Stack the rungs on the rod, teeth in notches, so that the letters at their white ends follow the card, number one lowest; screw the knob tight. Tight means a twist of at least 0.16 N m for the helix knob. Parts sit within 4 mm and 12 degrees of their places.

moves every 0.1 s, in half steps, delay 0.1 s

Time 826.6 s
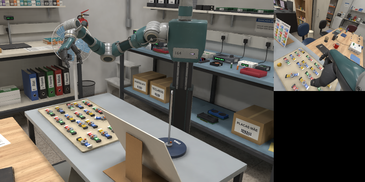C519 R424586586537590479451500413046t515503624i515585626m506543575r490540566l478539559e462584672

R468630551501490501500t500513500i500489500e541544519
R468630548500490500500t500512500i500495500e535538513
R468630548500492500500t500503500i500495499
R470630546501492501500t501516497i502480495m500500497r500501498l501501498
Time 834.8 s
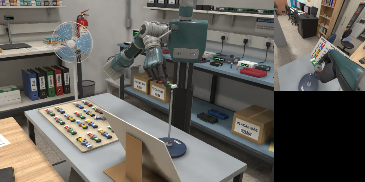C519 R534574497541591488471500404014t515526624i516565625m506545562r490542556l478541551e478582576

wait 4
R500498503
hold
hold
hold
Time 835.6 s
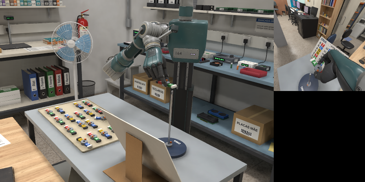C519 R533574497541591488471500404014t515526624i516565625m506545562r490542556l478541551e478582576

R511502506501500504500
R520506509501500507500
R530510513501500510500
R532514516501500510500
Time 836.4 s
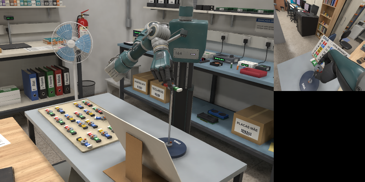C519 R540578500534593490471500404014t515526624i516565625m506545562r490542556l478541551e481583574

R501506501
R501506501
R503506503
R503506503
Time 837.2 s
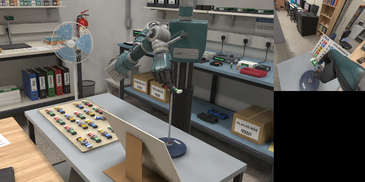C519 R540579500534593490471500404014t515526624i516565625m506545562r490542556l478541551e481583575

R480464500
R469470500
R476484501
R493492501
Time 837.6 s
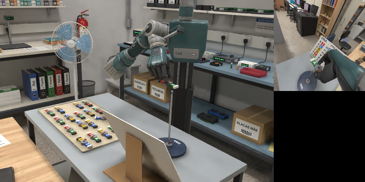C519 R535574500534593490471500404014t515526624i516565625m506545562r490542556l478541551e479580575

hold
R504498501
hold
hold
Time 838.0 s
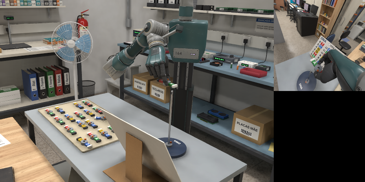C519 R535573500534593490471500404014t515526624i516565625m506545562r490542556l478541551e479580575

Rt502512497i501489497r500501500
hold
hold
R510502502
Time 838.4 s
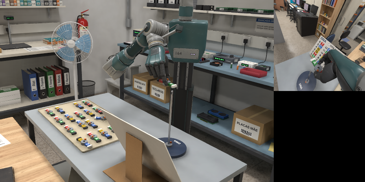C519 R535573500534593490471500404014t516526624i515565625m506545562r490543556l478541551e479580575

R517506503
R525512503
R528516503
R525518503
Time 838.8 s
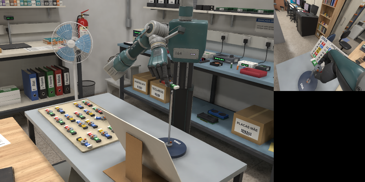C519 R538576500534593490471500404014t516526624i515565625m506545562r490543556l478541551e481581574

R517518503
R508514503
R504508501
R501506501
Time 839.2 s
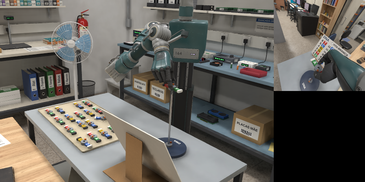C519 R540579500534593490471500404014t516526624i515565625m506545562r490543556l478541551e481583574

R503506503
R503506503t500512497
R504504501
R503504500
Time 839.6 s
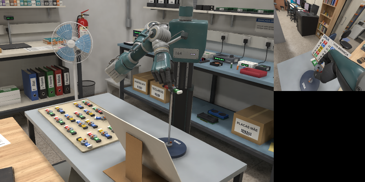C519 R540580500534593490471500404014t516527624i515565625m506545562r490543556l478541551e481584575

hold
hold
hold
R503522503
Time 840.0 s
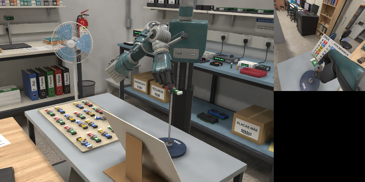C519 R540580500534593490471500404014t515527624i515565625m506545562r490543556l478541551e481584575

R503542503
R503538503
R501516501
hold
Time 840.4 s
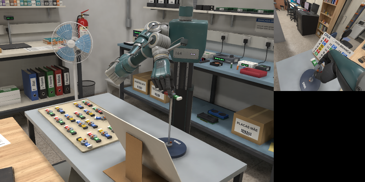C519 R540586500534593490471500404014t515526624i515565625m506545562r490543556l478541551e481587578

hold
R501514501
R501534501
R501566501
R501588501e494536537
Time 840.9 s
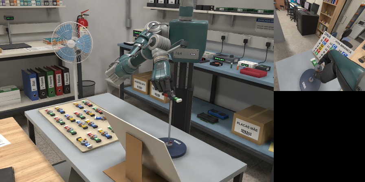C519 R540591500534593490471500404014t516526624i515565625m506545562r490543556l478541551e481590580

R501606501e494540542
R501612501
R501614501t499512497
R501612501
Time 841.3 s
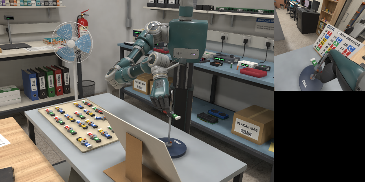C519 R540612500534593490472500404014t516526624i515565625m506545562r490543556l478541551e481599589

R501606501499498501500
R501598501
R501574501
R501548501
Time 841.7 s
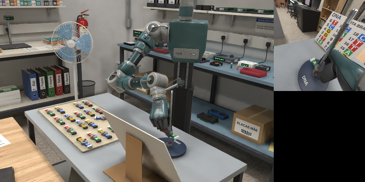C519 R541632500534593490473500404014t515526624i515565625m506545562r490543556l478541551e483605596

R500524500
R500516500
R501510501
R501508501t499509498i501492498
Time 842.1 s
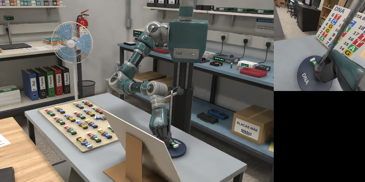C519 R541638500534593490472500404014t515526624i515565625m506545562r490543556l478541551e483607597

Rt500503499i501497499
Rt500499500i500501500
Rt500499500i500501500
Rt500499500i500502500
Rt500498500i500502500
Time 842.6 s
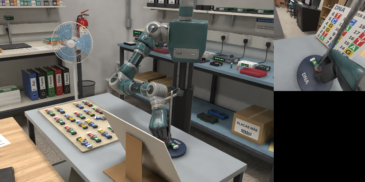C519 R540639500534593490472500404017t515524624i515567625m506545562r490543556l478541551e483607597

Rt500495500i500506500m500499502r500499501l500499501
Rm500499505r500500503l500499504
Rt500498500i500504500m500499506r500498506l500499503
Ri500502500m500500506r500499503l501499506
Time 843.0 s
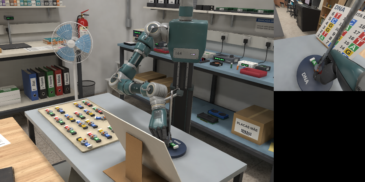C519 R540639500534593490472500404024t515520624i515572625m506544567r490542560l478540554e483607597

Rm500500506r500497504
Rm500499505r500498503
Rr500499503
Rl500500501
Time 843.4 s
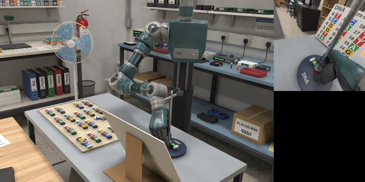C519 R540639500534593490472500404023t515520624i515573625m506543574r490540565l479539559e483607597

Rr500501502
hold
R499492501500500497500
R491480503499500493500e482488504
R469464511497500491500
R440454522497500491500
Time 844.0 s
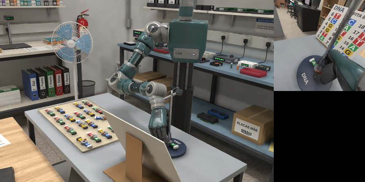C519 R539636500537592489472500404023t515520624i515574625m506543574r490540566l479539559e480605598

R412454539499498493500
R393464554499494496500
R386478570499482499500
R385490577500466500500
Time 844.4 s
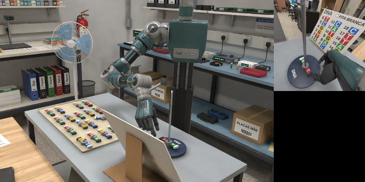C519 R521628509541591489475500403023t515520624i515574625m506543574r490540566l479539559e465597612

R390494577503450500500
R399496571503440500500
R405494566500434500500
R407494566500430500500
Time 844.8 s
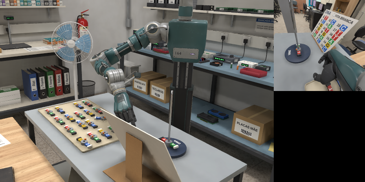C519 R499628524542591504509501400023t515520624i515574625m506543574r490540566l479539559e451581626

R409494567501428499500
R412496567501428499500
R412496567500426497500
R412496567500426497500
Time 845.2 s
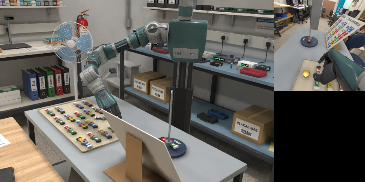C519 R480627538535591523554500416023t515520624i515574625m506543574r490540566l479539559e450578627

R413496568501426499500
R414496570503428500500
R413496571501426501500
R412496573501426501500
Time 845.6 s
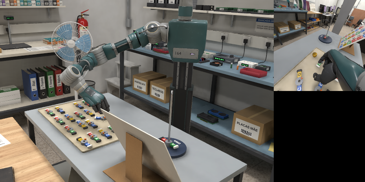C519 R461626551521591536587499451023t515520624i515574625m506543574r490540566l479539559e450576620

R409498575504430501500e496468465
R404498580504440501500e488450476
R404504577503454503500e487452487
R420522564501470501500e497478489
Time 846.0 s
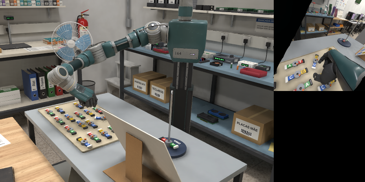C519 R441626566504591542600499493023t515520624i515574625m506543574r490540566l479539559e448568617

R449540545501482501500
R477546522
R494536508
R503518503
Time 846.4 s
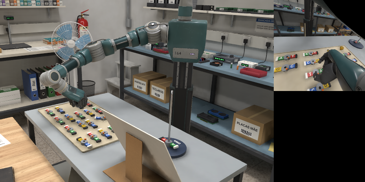C519 R431633574499591542600499504023t515520624i515574625m506543574r490540566l479539559e449570614

R504504501
hold
hold
R504508501
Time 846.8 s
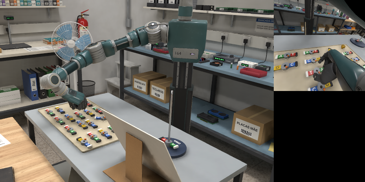C519 R431635574499591542600500504023t515520624i515574625m506543574r490540566l479539559e449570614

R504520501t500504500i500497500m500500499r500500499l500500499
R504536501t500502500i500499500m500501501r499500500l500499500
R504540501501498501500t500502500i500498500m500501500
R506532503t500503500i500497500m500500498r500500498l501500498
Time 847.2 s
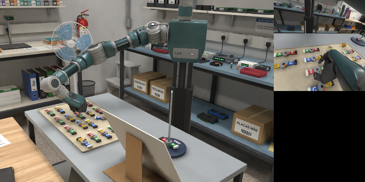C519 R432641574498591542600500504020t515523624i515572625m507544574r490540566l478539559e451573612

R504518501t500501500i500499500m499500500r501500500l501500500
Rt500503500i500497500m500500499r500500499l500501499
Rt499503500i499497500m500500502r500500502l500500501
Rt499504500l500500501
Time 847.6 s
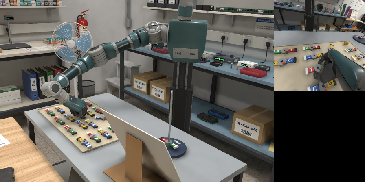C519 R432644574498590543600500505016t515526624i515569625m506543573r490540565l479539558e452574610

Rt500504500i500496500r500500501
Rt500499500i500499500
Rt501503499i501496499m500500499r500500498l500500499
Rm500500497r500500497l500500498
R503496503t500505499r500500497l501500497
R504486504m500500497r500500497
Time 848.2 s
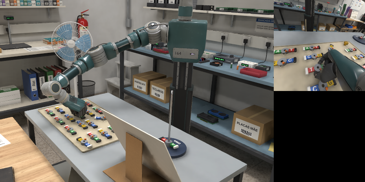C519 R432644574498590543600500505014t515527624i515567625m506543572r490540563l479539557e452574610

R506470503m500500497r500501498l500501498
R513440496499504499500i500496500r500501498
R526416486499508499500
R550406471500522500500
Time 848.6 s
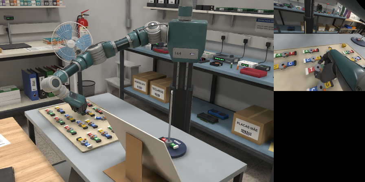C519 R434633572499591542600500502013t515527624i515568626m507543569r490541561l478540555e449570615

R575414457500534500500e486474528
R588428447500550500500e488478534
R590436446500562500500e488480539
R583444450499570499500e487480544
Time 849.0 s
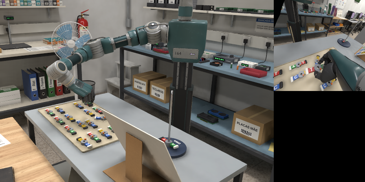C519 R450618562511591541596501472013t515527624i515568626m507543569r490541561l478540555e446565622

R578448454499570499500
R575450457499572499500
R575452457499572499500
R573452457499572499500
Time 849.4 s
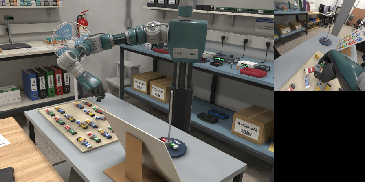C519 R465608553529591531572501431013t515527624i515568626m507543569r490541561l478540555e444560633

R574452458499570499500
R575452457499570499500
R575452457497570500500
R574452458497570500500
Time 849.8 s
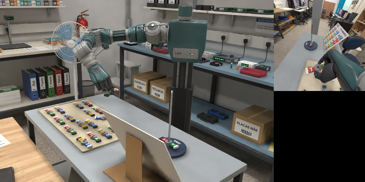C519 R480599544540591515533501405013t515527624i515568626m507543569r490541561l478540555e443553640

R571454461497566500500
R573456463499564499500
R574456461499564499500
R575454460499566499500t501503500
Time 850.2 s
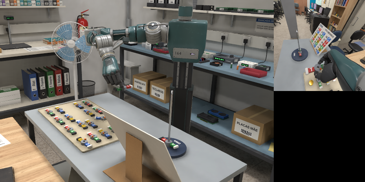C519 R494590536542591496489501401013t515527624i515568626m507543569r490541561l478540555e443554638

R578452460499568499500e511536403
R582450456499570499500e523540366
R590446451500572500500t501505499i501494499
R601448446500566500500
